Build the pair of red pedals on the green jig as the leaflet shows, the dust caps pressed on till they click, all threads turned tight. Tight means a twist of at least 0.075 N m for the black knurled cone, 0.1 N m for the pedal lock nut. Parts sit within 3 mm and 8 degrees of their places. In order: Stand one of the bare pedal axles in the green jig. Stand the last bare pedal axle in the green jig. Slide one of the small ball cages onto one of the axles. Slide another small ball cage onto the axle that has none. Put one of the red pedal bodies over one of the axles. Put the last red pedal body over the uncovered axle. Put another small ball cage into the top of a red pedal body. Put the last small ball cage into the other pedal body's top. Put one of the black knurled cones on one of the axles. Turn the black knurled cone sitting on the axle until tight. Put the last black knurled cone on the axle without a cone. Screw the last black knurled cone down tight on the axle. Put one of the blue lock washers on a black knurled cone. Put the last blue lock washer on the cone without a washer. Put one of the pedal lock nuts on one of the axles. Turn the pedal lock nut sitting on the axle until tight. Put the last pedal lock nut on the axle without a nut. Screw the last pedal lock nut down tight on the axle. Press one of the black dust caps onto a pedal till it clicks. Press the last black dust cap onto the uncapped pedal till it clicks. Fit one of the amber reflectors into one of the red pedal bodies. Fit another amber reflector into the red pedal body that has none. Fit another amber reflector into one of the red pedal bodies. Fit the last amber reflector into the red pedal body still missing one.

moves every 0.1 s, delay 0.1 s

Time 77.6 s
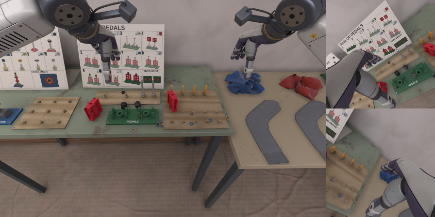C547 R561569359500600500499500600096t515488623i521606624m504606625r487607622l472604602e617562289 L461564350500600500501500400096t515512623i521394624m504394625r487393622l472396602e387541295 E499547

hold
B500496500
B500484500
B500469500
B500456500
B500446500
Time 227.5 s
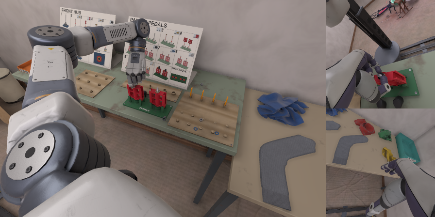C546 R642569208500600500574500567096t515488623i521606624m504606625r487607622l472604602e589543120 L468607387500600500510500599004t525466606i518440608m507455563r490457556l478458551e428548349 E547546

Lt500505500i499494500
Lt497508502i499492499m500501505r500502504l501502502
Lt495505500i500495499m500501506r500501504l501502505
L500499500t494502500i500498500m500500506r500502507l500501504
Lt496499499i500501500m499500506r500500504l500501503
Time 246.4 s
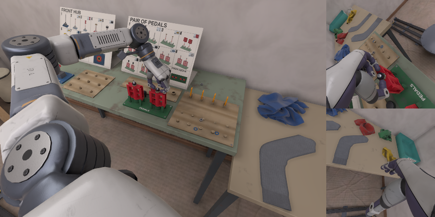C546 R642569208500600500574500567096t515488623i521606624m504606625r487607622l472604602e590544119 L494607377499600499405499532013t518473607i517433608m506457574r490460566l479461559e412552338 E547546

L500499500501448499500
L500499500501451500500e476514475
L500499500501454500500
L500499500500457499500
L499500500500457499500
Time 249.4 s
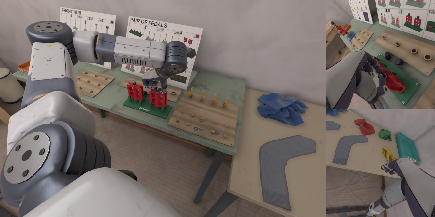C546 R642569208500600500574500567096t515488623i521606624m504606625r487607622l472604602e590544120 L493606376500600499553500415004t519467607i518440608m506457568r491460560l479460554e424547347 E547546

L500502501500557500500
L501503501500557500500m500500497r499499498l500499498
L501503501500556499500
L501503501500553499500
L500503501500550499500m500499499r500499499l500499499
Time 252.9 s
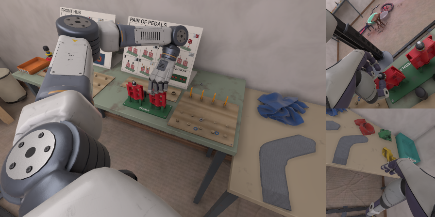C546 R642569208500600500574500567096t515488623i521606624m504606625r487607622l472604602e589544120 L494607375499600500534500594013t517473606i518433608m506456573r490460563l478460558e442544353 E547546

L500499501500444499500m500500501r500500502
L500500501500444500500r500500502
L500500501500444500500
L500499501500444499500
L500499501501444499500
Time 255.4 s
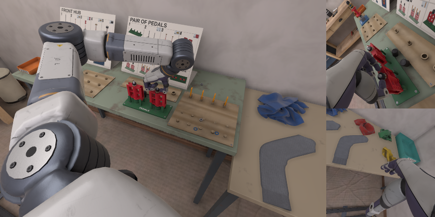C546 R642569208500600500574500567096t515488623i521606624m504606625r487607622l472604602e589543120 L493607376501600500595500470012t517472606i518434608m506456574r490460566l479461559e438545352 E547546

L501499500499475501500i500505500e515493504
L500500499499490500500t500497500i500505500
L499500499500497500500i500505500
Lt501496497i502507496m500500499r500500499
Lt502486492i503514490m500500497r500500497l500500498
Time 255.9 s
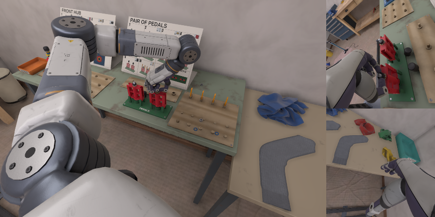C546 R642570208500600500574500567096t515488623i521606624m504606625r487607622l472604602e589543120 L493607375500600500600500493006t517469607i518440608m506456574r490460566l479461559e442544353 E547546

L501500501500501500500t503477486i505521484l501500497
L500500501500518500500m500500497r500500497
L499500501500540500500t503475485i505523484m500500497r500500497l501499498
L498501500500553500500m500500497r500500497l501500498e468501489
L499501501500556500500m500500497r500500497l500500498
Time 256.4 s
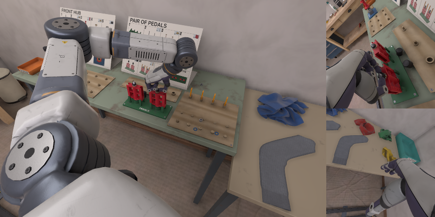C546 R642570208500600500574500567096t515488623i521606624m504606625r487607622l472604602e589543120 L493607376500600500585500448004t518467606i518440608m507456569r490460561l479460555e434544351 E547546

L500502501499556500500m500500497r500500497l500500498
L500502502500556500500
L500502501500556500500t502476484m500500497r500499498l500499498
L500502501500556500500
L500503501500554500500
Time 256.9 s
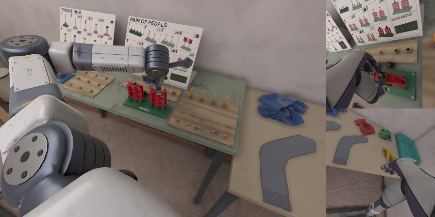C546 R642569208500600500574500567096t515488623i521606624m504606625r487607622l472604602e590543120 L493606376499600500499500400004t518467607i518440608m507456565r491460558l479460552e411553338 E547546

L501503500500554499500m500499498r499499499l500499499
L501503500499551499500
L500503501499547499500
L500503501499543499500r500499499l500499499
L500503501499542499500
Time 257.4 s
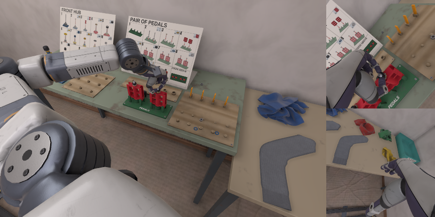C546 R642569208500600500574500567096t515488623i521606624m504606625r487607622l472604602e590543120 L493606377499600500421500438005t518467607i518440608m507455563r490459557l478458551e400558327 E547546

L501503500499542500500
L501503500499545500500
L501503500499547500500
L501503500499549500500
L501503499498552500500
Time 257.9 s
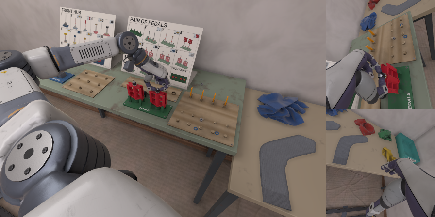C546 R642569208500600500574500567096t515488623i521606624m504606625r487607622l472604602e590543120 L494606377499600501401499516005t518467607i518440608m507455563r490458556l478458551e406554334 E547546

L501503499498555500500
L501503499499556500500e545485531
L501503499499557501500
L500502499499557501500
L500502499499556501500e546489521
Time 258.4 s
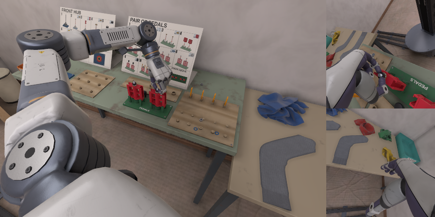C546 R642569208500600500574500567096t515488623i521606624m504606625r487607622l472604602e589543120 L494606376500600501461499592005t518467607i518440608m507455563r490458556l478458551e427548348 E547546

L499503499499557501500
L499502499499556501500e537489512
L499502499499556502500
L499502500500550502500
L499502500499535501500
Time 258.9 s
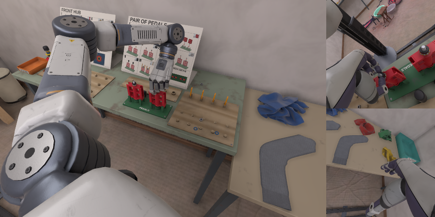C546 R642569208500600500574500567096t515488623i521606624m504606625r487607622l472604602e589543120 L493606376500600501557499582005t518467606i518440608m507455563r490458556l478458551e444543354 E547546

L500502500499518501500t501483491i504517490r500499500
L500502500500507501500t500496498i501505498r500499500
Lt500502500i500499500r500501500
Lt500504501i500496500r500501500
Lt500506501i500493500m500500501r500501501l500501501
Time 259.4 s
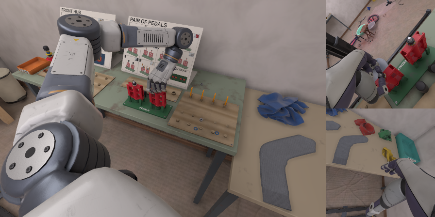C546 R642569208500600500574500567096t515488623i521606624m504606625r487607622l472604602e590543120 L493607375500600500569500572007t518469607i518438608m507455563r490458556l478458551e445543354 E547546

Lt499506501i499493499m500501505r500501504l501502503
Lt499503499i499497499m500500506l501502506
Lt499500499m500500506r500501507l500501503
L500500500500494500500i500501500m500500506
L501500500500473500500r500500504l500500502e495500499
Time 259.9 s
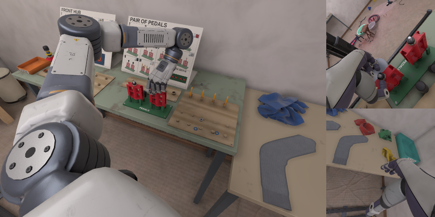C546 R642569208500600500574500567096t515488623i521606624m504606625r487607622l472604602e590543120 L494607375500600500567500574014t517473606i517433607m507456570r490460563l478460555e445543354 E547546

L501500501500454500500m500501504r500500502
L500500501500445499500r500500502
L499501501500444499500l500500502e469507491
L499500501500444500500
L500499501500444500500
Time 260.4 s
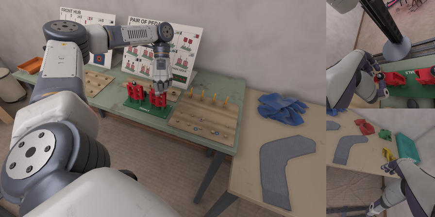C546 R642569208500600500574500567096t515488623i521606624m504606625r487607622l472604602e590543119 L494607376499600500470499595013t517473606i517433608m507457574r490460566l478460559e433546350 E547546

L500499501500445499500l501501501
L500499501500444499500
L499500501501444499500
L499500501501444499500
L499499500501447499500e464515469
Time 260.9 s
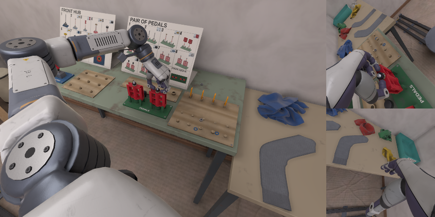C546 R642569208500600500574500567096t515488623i521606624m504606625r487607622l472604602e590543119 L494607377499600500406499533013t517473606i517433608m507457574r490460566l479461559e410553337 E547546

L500499500501449499500
L500499500501452499500e479512477
L499500500500455500500
L499500500500457500500
L500500500500457500500e496502495
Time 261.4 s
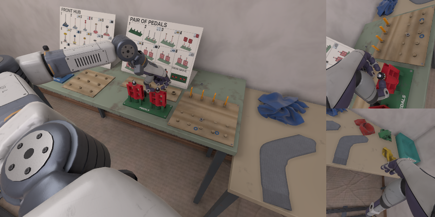C546 R642569208500600500574500567096t515488623i521606624m504606625r487607622l472604602e590544120 L493607377499600500417499444013t517473606i517433608m507457574r490460566l479461559e400557327 E547546

L500500500500457500500
L500499500500454500500
L499500500500452500500
L499500500501450500500
L500501500500447500500
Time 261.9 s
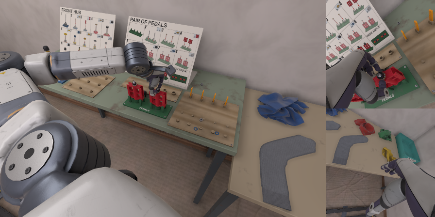C546 R642569208500600500574500567096t515488623i521606624m504606625r487607622l472604602e590543120 L493607376500600500479500402013t517473606i517433608m507457574r490460566l479461559e406555333 E547546

L500501500500444501500
L500500500500443501500e551482535
L500500499500443501500
L500499499499443501500e550486525
L500501498499444501500
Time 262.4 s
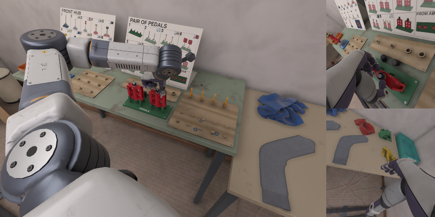C546 R642570208500600500574500567096t515488623i521606624m504606625r487607622l472604602e589543119 L493607376501600501579499438013t517473606i517433608m507457574r490460566l479461559e429548349 E547546

L501500498499443501500e538492514
L501501498499453501500t500495500i500505500e530489509
L501499500499471501500
L500499500499486500500
L499500500499495500500i500505500
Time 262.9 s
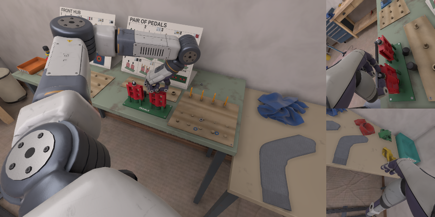C546 R642569208500600500574500567096t515488623i521606624m504606625r487607622l472604602e589543120 L493607375500600500600500492007t517469606i518437608m507457574r490460566l479461559e442544353 E547546

hold
Lt500502500i500501500
Lt501492496i502508495m500500498r500500498l500500499
L500500500500509500500t502482490i503516489m500500497r500500497l500500497
L499500500500529500500t504476486i505521485m500500497e488498496
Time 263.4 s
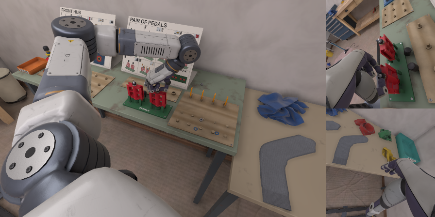C546 R642569208500600500574500567096t515488623i521606624m504606625r487607622l472604602e589543120 L493607376500600500599500489005t518468606i519440607m507457573r490460565l479461558e441544353 E547546

L499501500500547500500t503477486m500500497r500500497l501500497
L499501501500555500500t503476485i503523484m500500497r500500497l501499498
L499501501500556500500m500500497r500500497l501499498
L499502501500556499500m500500497r500500497l500500498
L500502501500556499500t502476484m500500497r500500497l500500498
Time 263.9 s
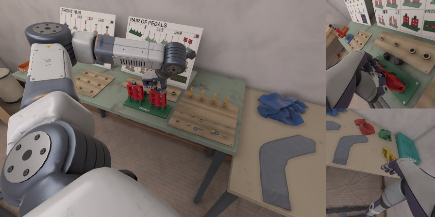C546 R642569208500600500574500567096t515488623i521606624m504606625r487607622l472604602e589543120 L493607376500600500540500408004t519467606i518440608m507456567r491460560l479460554e423548346 E547546

L500502501500556500500
L500502501500556500500m500500497r500499498l500499498
L501503501500554500500
L501503501500553499500
L500503501500548499500i506524483m500499498r499499499l500499499
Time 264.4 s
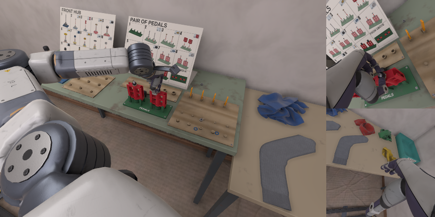C546 R642569208500600500574500567096t515488623i521606624m504606625r487607622l472604602e590543120 L493607377499600500445500416004t519467607i518440608m507456564r491459558l479459552e403557330 E547546

L500502501499545499500
L501503501499543499500
L501503501499543499500m500499500r500499499
L501503500499543500500
L501503500499546500500
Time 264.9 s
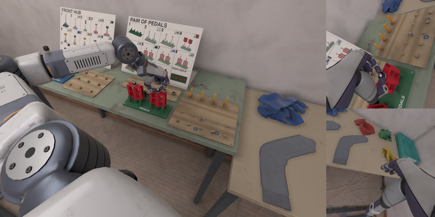C546 R642569208500600500574500567096t515488623i521606624m504606625r487607622l472604602e590543120 L494607377499600501404499473004t519467607i518440608m507455563r490458556l478458551e401556329 E547546

L501503500499547500500
L501503500499551500500
L501503499498554500500
L501503499498556500500
L501503499499556500500e545486529
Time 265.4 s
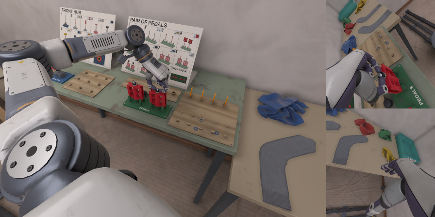C546 R642569208500600500574500567096t515488623i521606624m504606625r487607622l472604602e590543120 L494607376500600501421499561004t519467607i518440608m507455563r490458556l478458551e416551342 E547546

L500503499499556501500
L500502499499556501500e546487522
L500503498499557501500
L499502499499557501500e538490513
L499502499499556501500
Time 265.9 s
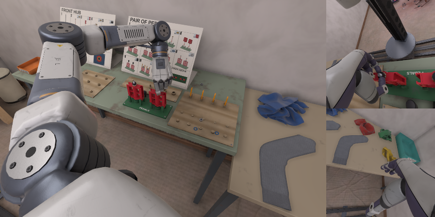C546 R642569208500600500574500567096t515488623i521606624m504606625r487607622l472604602e589543120 L494607376501600501512499599004t519467606i518440608m507455563r490458556l478458551e438545352 E547546

L499502499499555501500e526493507
L499502499499543502500
L499502500500526502500t501479486i505522484r500499499
L500502500500512501500t500490495i502511494r500499500
Lt500501500i500500501r500501500
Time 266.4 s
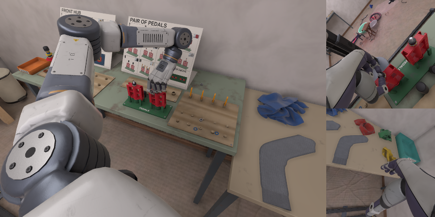C546 R642570208500600500574500567096t515488623i521606624m504606625r487607622l472604602e589543120 L494607375500600500570500572005t519467606i518440608m507455563r490457556l478458551e445543354 E547546

Lt500503500i500498500r500501500
L500502500t500505501i499495500
Lt499506500i499493499m500501504r500501502l500501502
Lt499505500i499495499m500501506r500501506l500502505
Lt499501500i500498500m500500506r500501505l500501504
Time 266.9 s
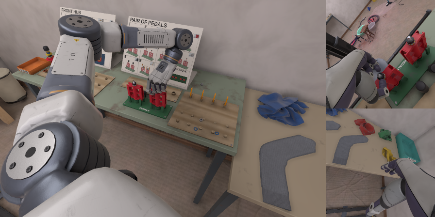C546 R642569208500600500574500567096t515488623i521606624m504606625r487607622l472604602e589543119 L493607375500600500570500572014t518473607i517433608m507456566r490459559l478460553e445543354 E547546

L500500500500499500500m500500506
L500500500500484500500t500499500i500501500m500501505r500500502l501501503
L501500501500463500500r500500502e491503498
L500500501500450500500m499501502r500500502l501501503
L500500501500445499500r500500502
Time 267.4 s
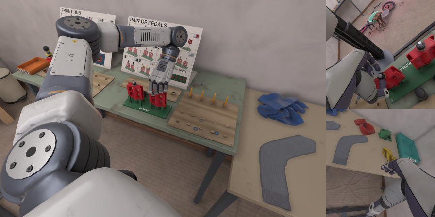C546 R642570208500600500574500567096t515488623i521606624m504606625r487607622l472604602e589543119 L494607375499600500532500595013t518473607i517433608m506457573r490460563l479461558e441545353 E547546

L500500501500445499500m500500501r500500502e467505489
L500499501500446500500r500500502l500500501
L500499501500446500500
L500500501500446499500
L499500501501445499500
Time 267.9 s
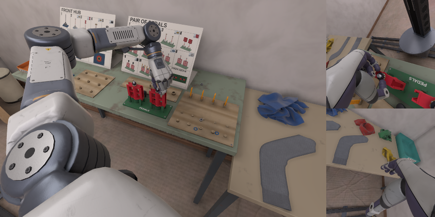C546 R642569208500600500574500567096t515488623i521606624m504606625r487607622l472604602e589543120 L494607376499600500437500578013t518473607i517433608m506457574r490460566l479461559e422549345 E547546

L499500501501445499500
L499499500501446499500
L500499500501447500500
L500499500501450500500e474514473
L500499500501453499500
